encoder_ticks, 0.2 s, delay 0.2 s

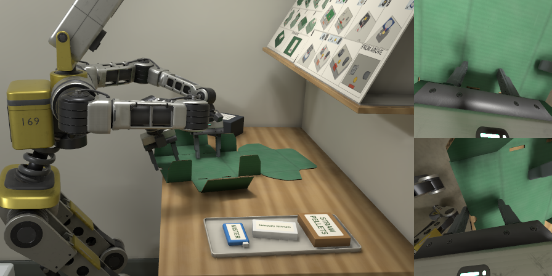R joints 86 4 -100 110 -113 87 21, 341 55 793, 29 0 -96, 96 -3 29, 65. L joints 90 31 -102 83 -78 67 -42, 502 90 797, -1 -26 -96, -100 3 0, 66. Torso joints 303. Base. Camera 5 -1335 1356, 31 90 -31, 95 -31 3
3032,2091,914,3302,766,3043,2282,65,3075,2396,891,2995,1161,2810,1568,66,303,0,0,2048

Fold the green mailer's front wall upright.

3068,2119,945,3333,760,3043,2269,55,3066,2390,888,2987,1159,2805,1564,66,303,0,0,2048
